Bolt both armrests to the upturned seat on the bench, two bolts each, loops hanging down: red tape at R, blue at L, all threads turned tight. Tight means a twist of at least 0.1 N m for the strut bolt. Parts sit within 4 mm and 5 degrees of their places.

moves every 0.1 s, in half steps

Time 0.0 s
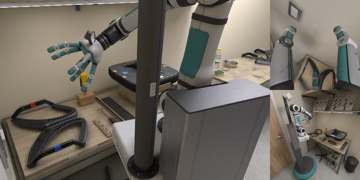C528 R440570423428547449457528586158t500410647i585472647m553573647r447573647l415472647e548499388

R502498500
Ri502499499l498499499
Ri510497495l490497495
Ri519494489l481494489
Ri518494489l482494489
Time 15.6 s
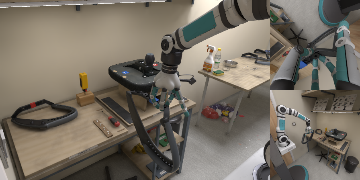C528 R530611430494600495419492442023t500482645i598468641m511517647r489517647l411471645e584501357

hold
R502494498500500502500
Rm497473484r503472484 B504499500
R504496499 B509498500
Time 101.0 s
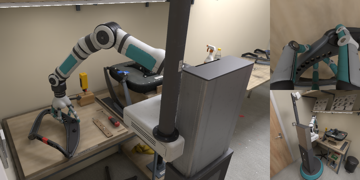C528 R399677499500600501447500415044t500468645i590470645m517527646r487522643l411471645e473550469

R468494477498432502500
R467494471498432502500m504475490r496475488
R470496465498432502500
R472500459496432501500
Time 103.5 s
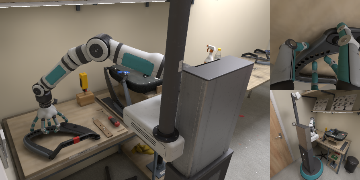C528 R386682482500600501546500411062t500458646i596468642m523532645r479528644l405469642e466560460

R509434504500498500500t500496501i513496492m505505501l484495490
R515422505i512497491r497505502l487496490
R523420509500496500500i510497492l491497493
R526430511l494498495
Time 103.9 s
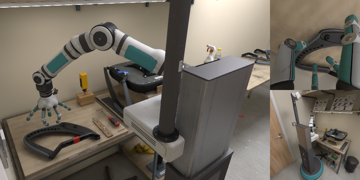C528 R388668483500600501548501412072t500456646i608465633m526536646r474534647l391465632e471549460

R526442511498496500500i504499496r500501500
R524458511498496500500l499500499
R523468509500496500500
R517478506i501500499
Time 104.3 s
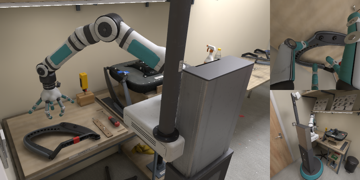C528 R394658485500600500550500414072t500456646i612464629m526536646r474535647l388464630e476540461

R511484504
R507490504
hold
hold
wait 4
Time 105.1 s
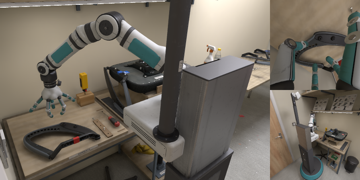C528 R395656486500600500550500414072t500456646i612464629m526536646r474535647l388464630e477538461

R504500499
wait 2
R502496500
hold
B496501500
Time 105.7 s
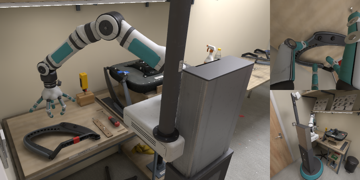C528 R395657486500600500550500414072t500456646i612464629m526536646r474535647l388464630e477538461

B488502500
B478504500
B469506500
B461507501
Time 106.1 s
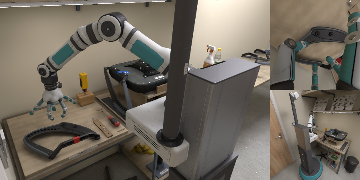C528 R397657480500600500550500414072t500456646i612464629m526536646r474535647l388464630e481538453

R502498498 B454508501
B448509500
B443511500
B439511501
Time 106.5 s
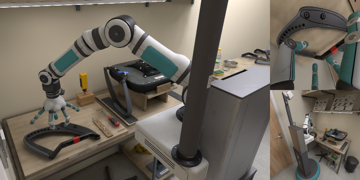C528 R408657458500600500550500414072t500456646i612464629m526536646r474535647l388464630e490538433

B435512501
B433512501
B432513501
B432512501
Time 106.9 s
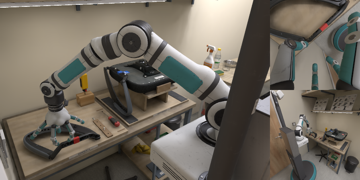C528 R419657434500600500551500414072t500456646i612464629m526536646r474535647l388464630e503538406

B433512500
B436512500
B440511501
B444510501
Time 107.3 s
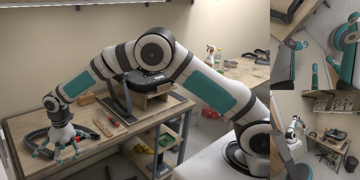C528 R433657404500600500551500414072t500456646i612464629m526536646r474535647l388464630e515538380

B450509500
B456508500
B464507501
B472505501
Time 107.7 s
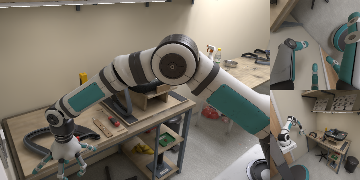C528 R441657388500600500551500414072t500456646i612464629m526536646r474535647l388464630e524538362

B481503500
B489502500
hold
hold
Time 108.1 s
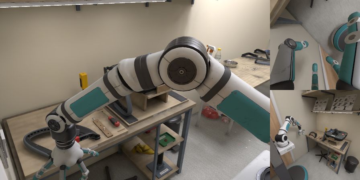C528 R444656381500600500551500414072t500456646i612464629m526536646r474535647l388464630e526538357

hold
hold
hold
R507508516510504500500t500501500m500499500r501499500
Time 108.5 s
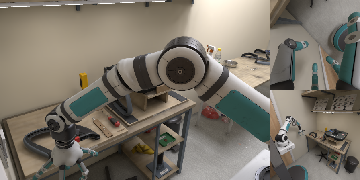C528 R444657381500600500551500414072t500456646i612464629m526536646r474535647l388464630e526538357

R509522537520506500500t500505500m498496500r503496500
R511538557532510502500t500508500m495494500r505493500
R512546572544512505500t500510500m494492500r503496500
R509548575549508510500t500505500m497497500r503496500
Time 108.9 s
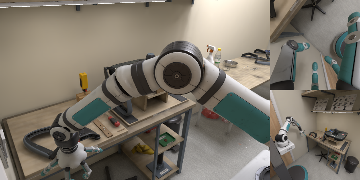C528 R446664394500597523545520413059t500463647i612464629m522531646r478530647l388464630e524542357

R506548569548504514500t500504500m497496500r503496500
R505546558543500517500t500506498i499500501m497496498r504494498l501500501
R505546546540498516500t500501500i501500500m500499500r500499500l499500499
R507544538538496516500t500502500m499499500r501498500
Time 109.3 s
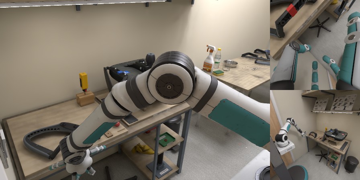C528 R446675407491585552540551424048t500469646i612463629m519526645r481526646l388464630e521548356

R512544531538492516500t500508497i497501503m496494498r505494498l503501503
R516534530540492516500t500499501i499500500m500500501r500500501l500499500
R518522530542492517500t500497501
R514500531549492522500i502499498
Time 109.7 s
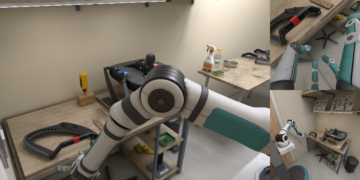C528 R449682415480565573537574444046t500470646i611464630m518525646r482525646l388463630e517556356

R509476535558490528500r499502500l499500499
R495462524558486538500
R478460508552478545500
R466472497542474545500
